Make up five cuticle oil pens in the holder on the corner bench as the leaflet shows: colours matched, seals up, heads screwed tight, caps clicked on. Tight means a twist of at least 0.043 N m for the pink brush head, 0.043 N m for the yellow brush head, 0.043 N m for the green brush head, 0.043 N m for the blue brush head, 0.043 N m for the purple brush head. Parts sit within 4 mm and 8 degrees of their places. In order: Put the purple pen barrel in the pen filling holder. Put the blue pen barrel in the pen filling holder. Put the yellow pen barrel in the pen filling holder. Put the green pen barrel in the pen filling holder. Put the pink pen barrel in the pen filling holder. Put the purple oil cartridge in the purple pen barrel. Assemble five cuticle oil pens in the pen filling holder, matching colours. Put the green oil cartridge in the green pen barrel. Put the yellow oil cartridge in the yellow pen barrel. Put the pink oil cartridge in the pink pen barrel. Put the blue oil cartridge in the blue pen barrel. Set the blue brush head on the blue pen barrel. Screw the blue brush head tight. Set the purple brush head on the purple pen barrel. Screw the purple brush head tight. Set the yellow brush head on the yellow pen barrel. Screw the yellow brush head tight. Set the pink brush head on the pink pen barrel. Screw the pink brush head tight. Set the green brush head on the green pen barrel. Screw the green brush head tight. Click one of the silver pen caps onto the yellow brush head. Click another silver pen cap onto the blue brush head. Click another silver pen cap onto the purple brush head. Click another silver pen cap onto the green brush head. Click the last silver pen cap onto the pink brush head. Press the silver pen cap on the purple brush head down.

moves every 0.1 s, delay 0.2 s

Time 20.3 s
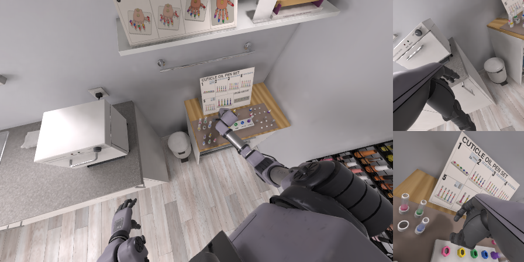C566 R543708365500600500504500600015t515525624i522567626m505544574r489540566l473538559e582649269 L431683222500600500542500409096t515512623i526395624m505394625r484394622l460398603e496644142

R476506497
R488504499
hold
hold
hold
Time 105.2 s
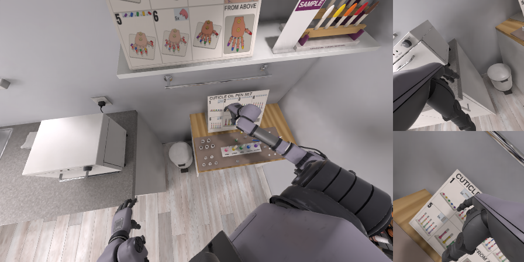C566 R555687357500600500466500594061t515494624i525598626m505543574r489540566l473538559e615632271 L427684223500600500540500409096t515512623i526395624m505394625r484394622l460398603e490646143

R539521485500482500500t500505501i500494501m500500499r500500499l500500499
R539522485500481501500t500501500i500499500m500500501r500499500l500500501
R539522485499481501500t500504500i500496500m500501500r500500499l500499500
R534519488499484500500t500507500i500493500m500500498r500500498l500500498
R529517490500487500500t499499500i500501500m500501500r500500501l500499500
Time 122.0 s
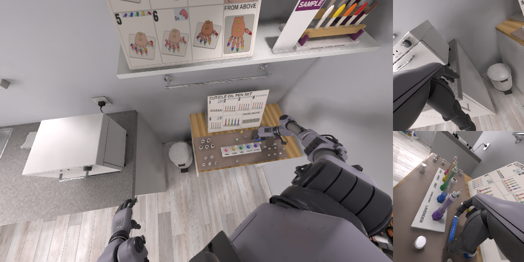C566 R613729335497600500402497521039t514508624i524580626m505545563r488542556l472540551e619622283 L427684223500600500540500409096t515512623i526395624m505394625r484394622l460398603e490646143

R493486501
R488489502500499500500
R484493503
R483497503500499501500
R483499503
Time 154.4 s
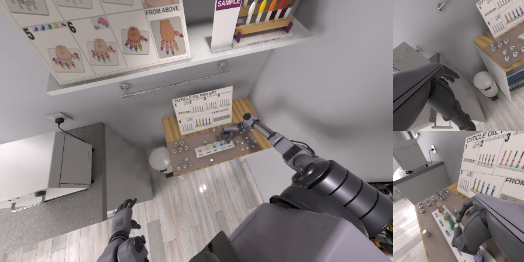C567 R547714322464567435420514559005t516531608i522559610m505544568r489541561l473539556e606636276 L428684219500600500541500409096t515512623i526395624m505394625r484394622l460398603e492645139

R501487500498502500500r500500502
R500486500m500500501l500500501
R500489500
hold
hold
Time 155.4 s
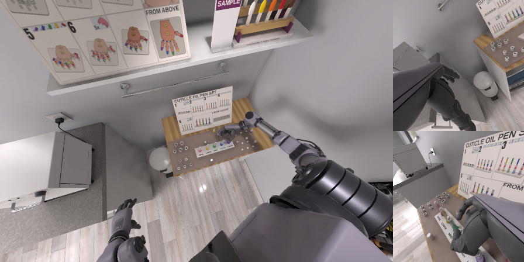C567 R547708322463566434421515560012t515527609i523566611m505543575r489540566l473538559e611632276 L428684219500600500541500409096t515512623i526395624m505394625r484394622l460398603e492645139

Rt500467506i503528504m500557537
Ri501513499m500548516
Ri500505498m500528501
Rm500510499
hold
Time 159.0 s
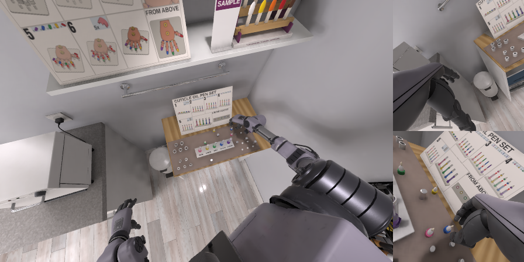C567 R571726355500600499427500568026t515527625i522567625m505567625r489540566l473538559e608636273 L428684219500600500541500409096t515512623i526395624m505394625r484394622l460398603e492645139

R499516499m500496500
R500509499t500506500i500495500m500496500
R501503500501499500500t500505500i500495500m500496500
R501500500t500505500i500495500m500496500
R501499500500499500500t500502499i500499500m500499500
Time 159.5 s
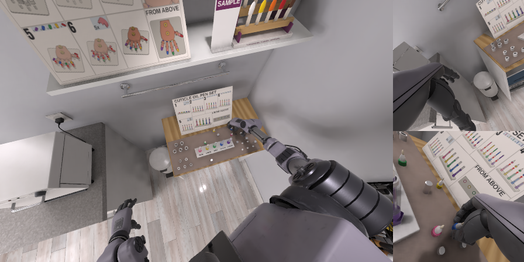C567 R570735354500600499427500568015t515533625i522563625m505563625r489540566l473538559e600640274 L428684219500600500541500409096t515512623i526395624m505394625r484394622l460398603e493645139

R500500500t500507498i500498499m500498499r500500499
Rt501513496i500495498m500496498r500500497l500500498
Rt501515495i499493498m500494497
Rr500500497l500500497
R500498500500499500500t502514495i499492497m500492497r500500497
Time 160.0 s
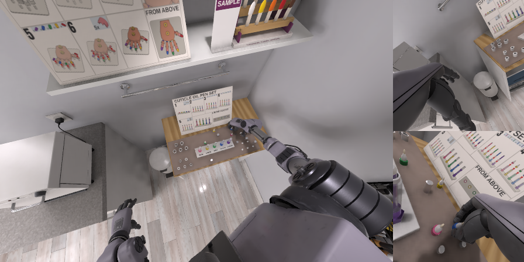C567 R570735354500600500426500567011t515535625i522561625m505562625r489540565l473538559e601640274 L428684219500600500541500409096t515512623i526395624m505394625r484394622l460398603e492645139

R499491499500495500500l500500498
R498482496500489500500r500500497l500500498
R493475489500476500500
R487473481500463500500m500493497r500501497l500501498
R483473476499455500500
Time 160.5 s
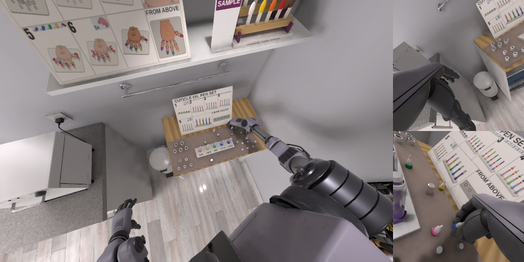C567 R569731353500600500421500561010t515536624i522561625m505561625r489540561l473538555e604638274 L428684219500600500541500409096t515512623i526395624m505394625r484394622l460398603e492645139

R481473473499453500500t501514495r500501498l500501498
R479473472499451501500
R480475472499451501500r500501498l500501498
R479475471499450500500
R478476470499451500500
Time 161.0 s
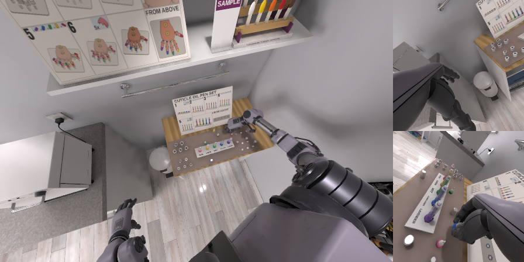C567 R561717341501600501401501489010t515536624i522560625m505561625r488541557l473539552e609633279 L428684219500600500541500409096t515512623i526395624m505394625r484394622l460398603e492645139

R479480470498454500500
R481485473499458499500
R484492479499466499500
R489500486499477500500
R495502493499488500500
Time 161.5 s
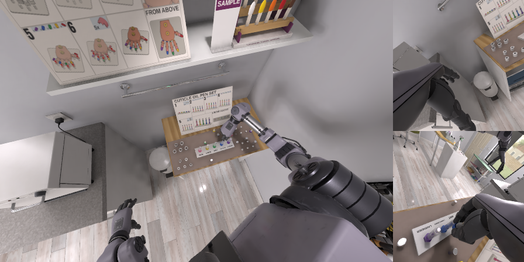C567 R551706326500600501443501418010t515536624i522560625m505561625r488542556l472540551e598639279 L428684219500600500541500409096t515512623i526395624m505394625r484394622l460398603e493645140

hold
R499500500499499499500
hold
hold
hold
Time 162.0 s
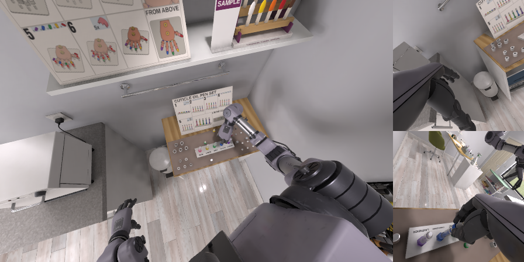C567 R548706322500600500463500407010t515536624i522560625m505561625r488542556l472540551e590643277 L428684219500600500541500409096t515512623i526395624m505394625r484394622l460398603e493645139

R501502500
R501503501
R500504501
R500505500
R500506500
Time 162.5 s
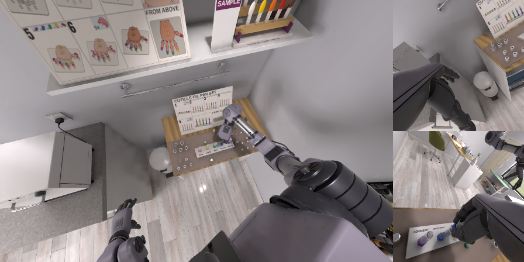C567 R548707322500600500463500407010t515536624i522560625m505561625r488542556l472540551e590643277 L428684219500600500541500409096t515512623i526395624m505394625r484394622l460398603e492645139

R500506500
R500505501
R500506500
R500506500
R500500500
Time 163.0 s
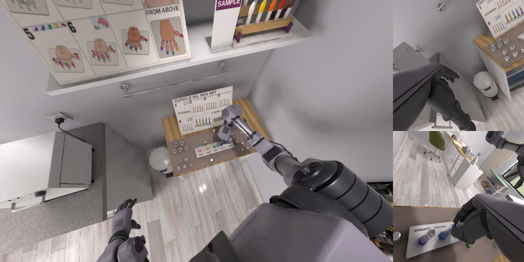C567 R548710322500600500463500407010t515536624i522560625m505561625r488542556l472540551e588644277 L428684219500600500541500409096t515512623i526395624m505394625r484394622l460398603e492645139

hold
hold
hold
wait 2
R499500499500518500500
R499501498501537500500
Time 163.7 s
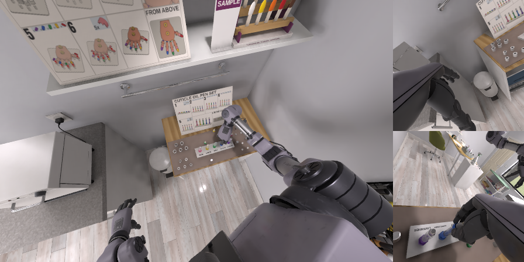C567 R548710322500600500463500407010t515535624i522560625m505561625r488542556l472540551e588644277 L428684219500600500541500409096t515512623i526395624m505394625r484394622l460398603e492645139

R502501498500550500500t502516495m500492497r500501500l500501500
R501501499500557501500
R500501499500561501500
R500501498501562501500
R499501498501561501500
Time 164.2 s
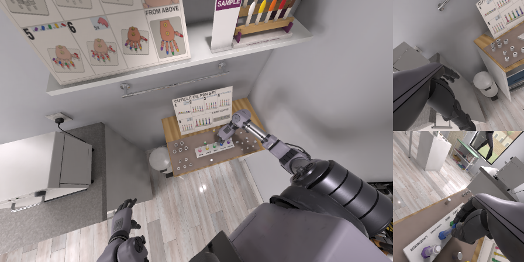C567 R548710322501600500414501450010t515535624i522560625m505561625r488543556l472540551e606638272 L428684219500600500541500409096t515512623i526395624m505394625r484394622l460398603e492645139

R499501498501559502500
R499501499501558501500
R499501499501558500500
R498501499501558500500
R499501499502561500500
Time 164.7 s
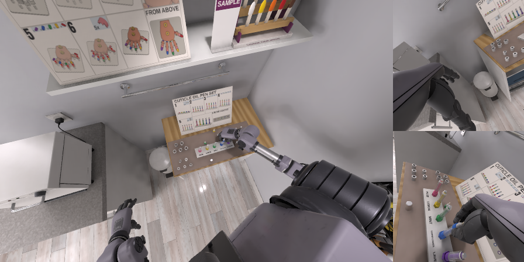C567 R548710322500600499415501553010t515535624i522560625m505561625r488543556l472540551e614637249 L429684219500600500541500409096t515512623i526395624m505394625r484394622l460398603e492645139

R499501500502562499500
R499501500501562499500
R499501501501563499500
R499502501500562499500
R500501500500562499500
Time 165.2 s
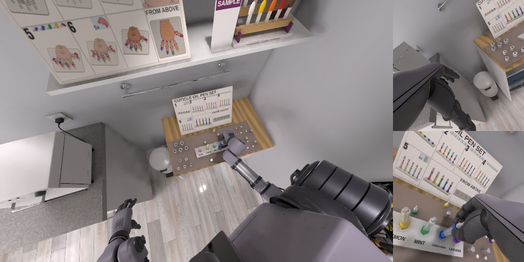C567 R547710322499600499507501600010t515535624i522560625m505561625r488543556l472540551e588649229 L428684219500600500541500409096t515512623i526395624m505394625r484394622l460398603e493645140

R500501500500561499500t502514495i500494498m500493497
R500501500499557498500t501507498i500497499m500497499
R500501500499549498500t500499500i500501500m500500501
R500501500499532499500m500501500
R501501499499515499500
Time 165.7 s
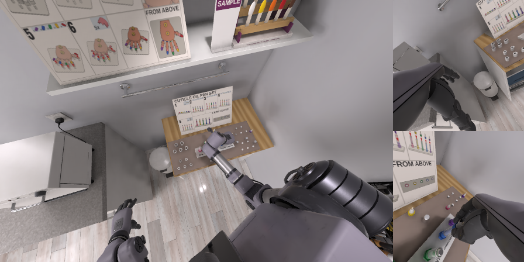C567 R547711322499600501592501539011t515535624i522560625m505561625r488543556l472540551e564654241 L428684219500600500541500409096t515512623i526395624m505394625r484394622l460398603e493645139

Rt500499500i500501500m500501499
Rt500499500i500502500m500502500
Rt500494500i501506500m500505500r500499502l500499501
Rt500493499r500499505l500499504
R500500500500496500500t500495499m500502500r500499505l500499504
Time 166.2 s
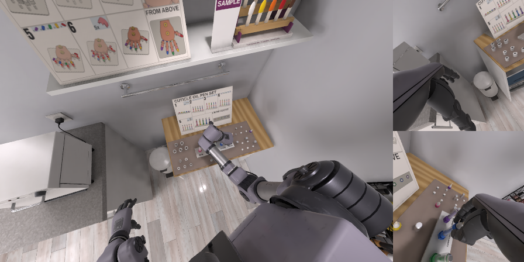C567 R547711322500600500599500511015t515533625i522562625m505563625r488543556l472540551e560654247 L428684219500600500541500409096t515512623i526395624m505394625r484394622l460398603e493645139

R499500500500481500500t500498500i500500501r500499505l500499505
R499500500500464500500r500499505l500499504
R500500499500450500500i500499500r500499504l500499504
R501500499500442500500t500501500r500499503l500499502
R501500499501439501500l500499501
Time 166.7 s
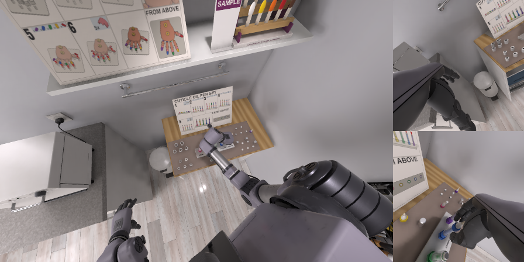C567 R547711322500600500593500537025t515526624i522567626m505566625r489541563l473539557e563654242 L428684219500600500541500409096t515512623i526395624m505394625r484394622l460398603e492645139

R501499499501438501500
R501499499501438501500
R500499499501437501500
R501499500500438501500
R500499500500439501500
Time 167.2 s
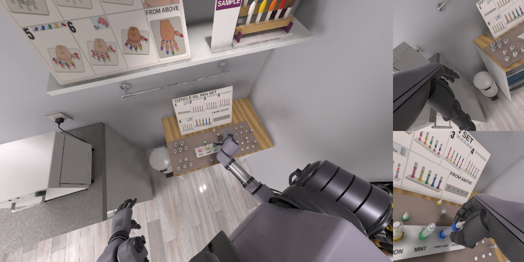C567 R547711322501600499511501599025t515527624i522567625m505566625r489540566l473537559e586649229 L428684219500600500541500409096t515512623i526395624m505394625r484394622l460398603e492645139

R500498501500441502500
R500498500500444502500
R501499500499444501500
R501499501499444501500
R500498501499442501500
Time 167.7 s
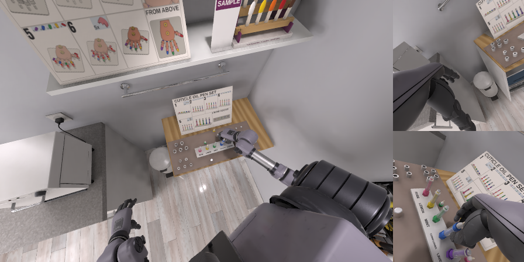C567 R547711321501600500417501555024t515527624i522567625m505566625r489540566l473537559e613638247 L428684219500600500541500409096t515512623i526395624m505394625r484394622l460398603e492645139

R500498501499440501500
R499498500498439501500
R499499500498437500500
R499499501499443500500t500504500i500497500m500497500
R499499501499450500500t500505500i500496500m500496500
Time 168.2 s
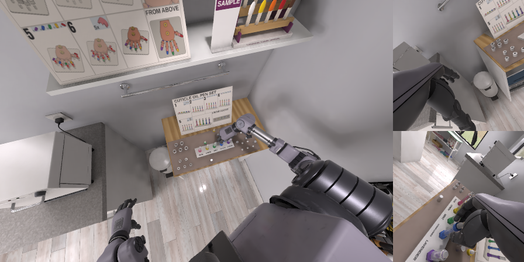C567 R548711322500600501411501454024t515527624i522567625m505566625r489540566l473537559e608637270 L429684219500600500541500409096t515512623i526395624m505394625r484394622l460398603e493645140

R499499500498468499500i500496500m500496500
R499499500499487498500t500504500i500496500m500496500
Rt500504500i500496500m500496500
Rt500504500i500495500m500496500
R500500500499500500500t500501500i500499500m500499500
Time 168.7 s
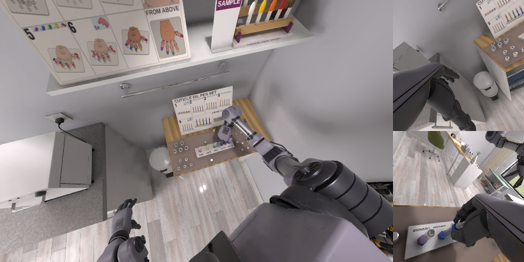C567 R547711322500600500462500407015t515532624i522562625m505562625r489540566l473537559e588644277 L428684219500600500541500409096t515512623i526395624m505394625r484394622l460398603e493645139

Rt501508498i500497499m500498499r500500499
R500500500t502514495i500495497m500495497r500500497l500500498
R500500499500502500500t502517494i499493497m500493497
R500500500501508500500t502515495r500500497l500500497
R500500500501522500500i499491498m500492497r500500497
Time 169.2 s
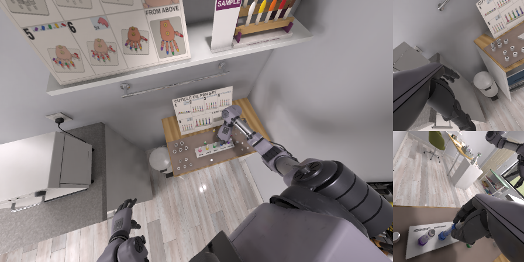C567 R548710322500600499462500407011t515534624i522561625m505560625r489540564l473537559e587644277 L428684219500600500541500409096t515512623i526395624m505394625r484394622l460398603e492645139

R501500500500537500500t501514495l500500498
R501500499500550500500r500500497l500500498
R500500499500558501500
R500500499500561501500t502515495m500493497r500501497l500501498
R500501499501560501500
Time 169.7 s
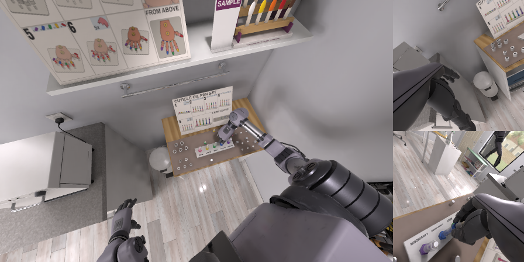C567 R547711322501600500422501437010t515534624i522560625m505559625r489540560l473537555e602640273 L428684219500600500541500409096t515512623i526395624m505394625r484394622l460398603e492645139

R500501499501559501500
R500500498501556501500r500501499l500501498
R499500499501556501500
R499500499502557501500
R499501499502558500500
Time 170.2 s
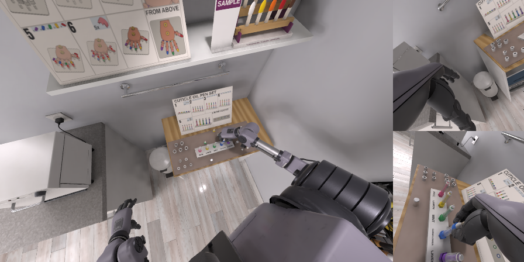C567 R548711322501600499408501538010t514534624i522560625m505559625r488541557l473539553e616636254 L428684219500600500541500409096t515512623i526395624m505394625r484394622l460398603e492645139

R499501499501560499500r500501499l500501499
R498501500501562499500
R499501500501562498500
R500500500500561498500
R499500500500562499500
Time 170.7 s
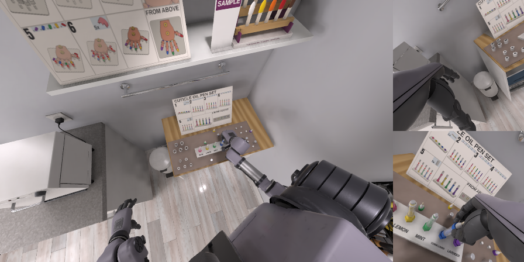C567 R547711322499600499490501599010t515534624i522560625m505559625r488543556l472540551e593647230 L428684219500600500541500409096t515512623i526395624m505394625r484394622l460398603e493645139

R499501501500562499500
R500501501500562498500t502513496i499493498m500495498
R500500500499556498500t501506498i500497499m500498499
R500500499499546499500t500499500i500501500m500501500
R500500499499529499500
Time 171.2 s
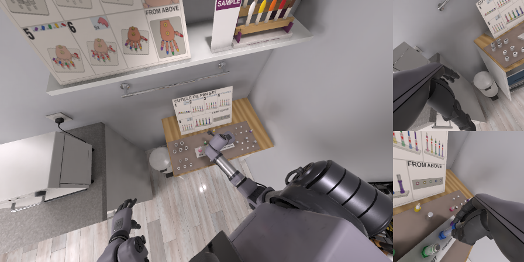C567 R547711322499600501585501553010t515534624i522560625m505559625r488543556l472540551e566654238 L428684219500600500541500409096t515512623i526395624m505394625r484394622l460398603e493645139

R500500500499512499500i500501500m500501500
Rt500499500i500501500
Rt500498500i500502500m500502500
Rt500495500i501506500m500505500r500499502l500499502
Rt501495500i500505500r500499505l500499504
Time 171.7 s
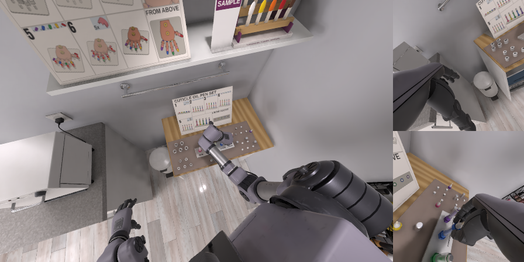C567 R547711322500600500599500511015t514532624i522562626m505561625r488543556l472540551e560654247 L428684219500600500541500409096t515512623i526395624m505394625r484394622l460398603e493645139

R500500500500494500500t501497500i500503500r500499505l500499505
R500500500500477500500r500499505l500499505
R500501499500460500500m500501500r500499505l500499504
R501501498500448500500r500499505l500499503
R500500499500442500500r500499503l500499502
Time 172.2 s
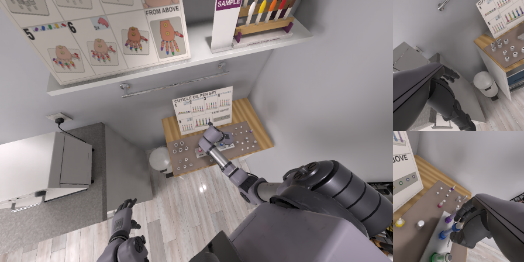C567 R547711322500600500597500525024t515527624i522567626m505566625r488542561l473539556e561654245 L428684219500600500541500409096t515512623i526395624m505394625r484394622l460398603e492645139

R500499499501438500500
R500499499501439501500l500500501
R501499499501439501500
R501499500501439501500
R501499500500439501500
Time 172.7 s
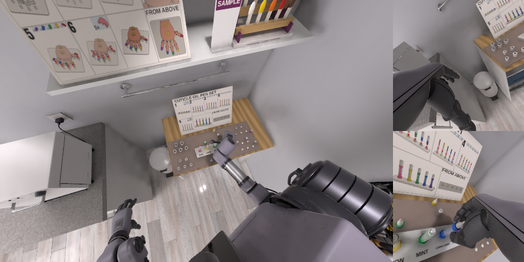C567 R547711322501600499528501596025t515527624i522567626m505567625r489540566l473537559e581651229 L428684219500600500541500409096t515512623i526395624m505394625r484394622l460398603e492645139

R501499500500439502500
R500498500500441502500
R500498500500443501500
R500499501499445501500
R500499501498444501500
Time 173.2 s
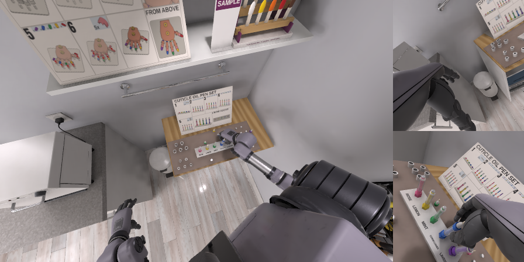C567 R547711321501600500427501568025t515527624i522567626m505567625r489540566l473538560e610640242 L429684219500600500541500409096t515512623i526395624m505394625r484394622l460398603e492645139

R500498501498442501500
R500498500499439501500
R499498501499438501500
R499499500498438500500t500501500i500498500m500499500
R499498501498443500500t500505500i499494500m500495500
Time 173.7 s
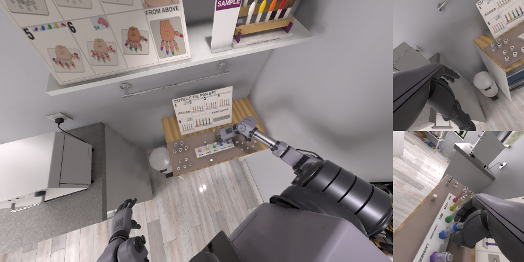C567 R548711322501600501404501472025t515527624i522567626m505567625r489540566l473538560e612635268 L428684219500600500541500409096t515512623i526395624m505394625r484394622l460398603e493645139

R499498500498453500500
R500499500499472499500t500505500i499494500m500495500
Rt500504500i499494500m500495500
Rt500504500i499494500m500495500
Rt500502499i500497499m500499500
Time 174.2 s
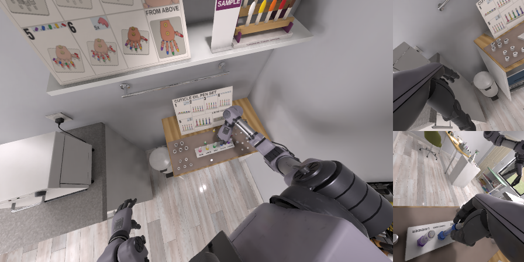C567 R547711322499600500461500408015t515531624i522561626m505562625r489540566l473538560e589644276 L428684219500600500541500409096t515512623i526395624m505394625r484394622l460398603e493645140

Rt501509497i500496498m500498498r500500499l500500499
Rt501515495i500494497m500496497r500500497l500500497
R500500500500501500500t502517495i499492497m500494497
R500500500500504500500m500493497r500500497
R500500500500518500500r500500497l500500498
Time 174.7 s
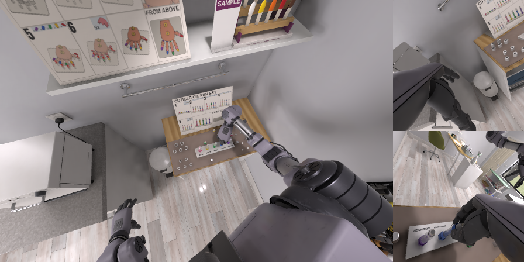C567 R548711322500600500462500407011t515533624i521558625m505560625r489540564l473538558e588644277 L428684219500600500541500409096t515512623i526395624m505394625r484394622l460398603e492645139

R500500500500533500500l500500498
R502500499500547500500r500500497l500500498
R501501499500556500500l500500498
R500501499500561501500r500501497l500501498
R500500499501562501500
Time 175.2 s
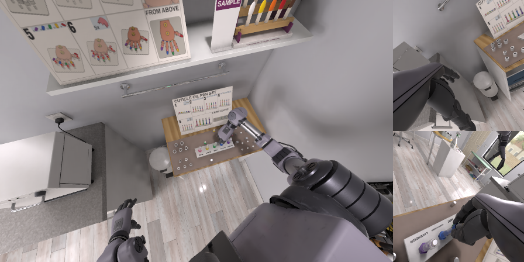C567 R547711322501600500427501432010t515534624i521558625m505560625r489540560l473538555e600640274 L428684219500600500541500409096t515512623i526395624m505394625r484394622l460398603e492645139

R500500499501560501500
R499501498501557502500r500501499l500501498
R499500499501557501500
R499500499501555500500
R499501500502557500500r500501499l500501499
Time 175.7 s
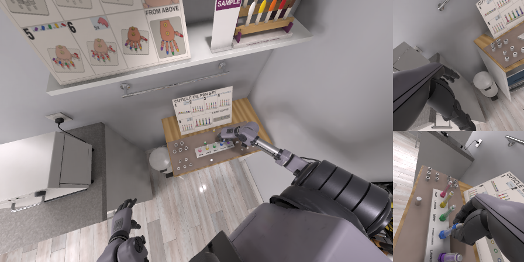C567 R547711322501600499406501533010t515534624i521558625m505560625r488541557l473539553e616635255 L428684219500600500541500409096t515512623i526395624m505394625r484394622l460398603e492645139

R499501499502561499500
R499501499501562499500
R499501500501562499500
R499501501501562499500
R499501500501562499500
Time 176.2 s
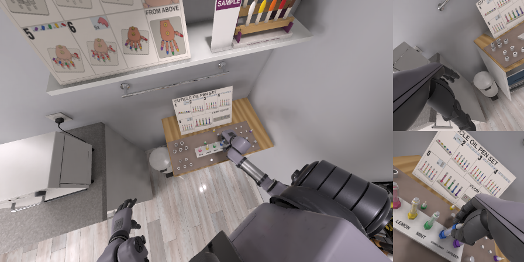C567 R547711321499600499482501598010t515534624i521558625m505560625r488543556l472540551e595647231 L428684219500600500541500409096t515512623i526395624m505394625r484394622l460398603e493645140

R500500500500563499500
R500501500499562498500
R500500500499558498500t501507498i500496499m500496499
R499500500499550499500t500500501i500500501m500499500
R500500499499535499500t500499500i500501500m500501500
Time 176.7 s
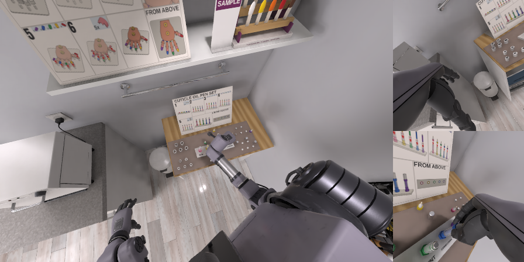C567 R547711322499600500581501559010t515534624i521558625m505560625r488543556l472540551e568654236 L428684219500600500541500409096t515512623i526395624m505394625r484394622l460398603e493645140

R501500500499516499500
R501501499499505499500t500500499i500501499m500501499
Ri500502500m500501500
Rt500496500i501506500m500505500
Rt500494500i501509500m500506501r500498505l500499504
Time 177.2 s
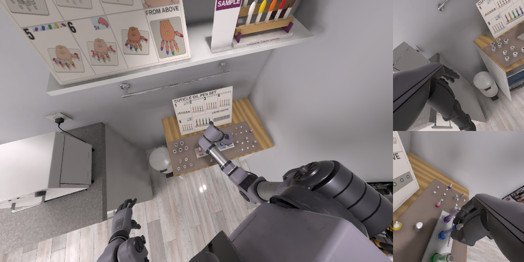C567 R547711322500600500599500511014t515531624i522559625m505561625r488543556l472540551e560654247 L428684219500600500541500409096t515512623i526395624m505394625r484394622l460398603e493645139

R500500500500498500500t500496500i501506500m500504500r500497506l501497505
R500500500500484500500i500502500m500501500r500498508l501498506
R499500500500467500500l500499505
R500500498500452500500r500500504
R500500499500443500500l500500502
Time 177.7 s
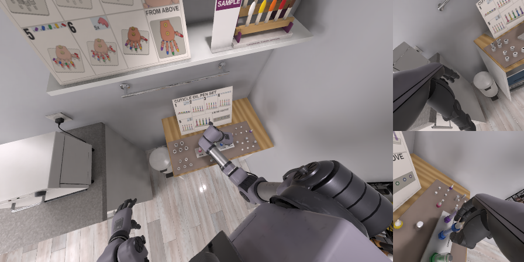C567 R547711322500600500598500520025t515527624i522568625m505567625r489540562l473538556e561654246 L428684220500600500541500409096t515512623i526395624m505394625r484394622l460398603e492645139

R501500499501438500500
R501499500501438501500
R501499499501437501500
R500499500501439501500
R500499499500437501500
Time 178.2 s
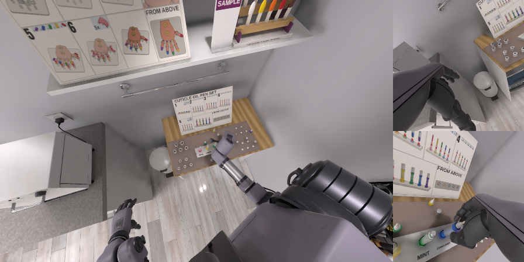C567 R547711322501600499536501593025t515527624i522567625m505567625r489540566l473538559e579651229 L428684219500600500541500409096t515512623i526395624m505394625r484394622l460398603e492645139

R501499500500439501500
R501498501500441502500
R501498501500442502500
R501498500500443501500
R500499500499444501500
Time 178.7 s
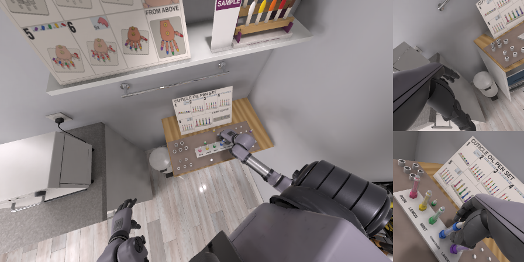C567 R547711321501600500434501575025t515527624i522567625m505567625r489540566l473538559e608642240 L428684219500600500541500409096t515512623i526395624m505394625r484394622l460398603e492645139

R499499500498442501500
R500498501498440501500
R500498501499439501500
R499498501499439501500
R499499501498442500500t500503500i500496500m500497500
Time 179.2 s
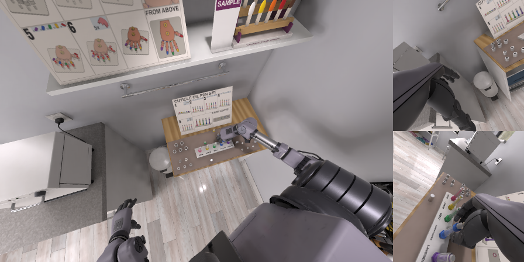C567 R548711321501600501402501479025t515527624i522567625m505567625r489540566l473538559e613635266 L428684219500600500541500409096t515512623i526395624m505394625r484394622l460398603e493645139

R499499500498449499500t500505500i500495500m500496500
R499499500499463499500i499495500m500495500
R499499500499482499500t500504500i499495500m500495500
Rt500504500i499495500m500495500
Rt500501500i499494500m500495500
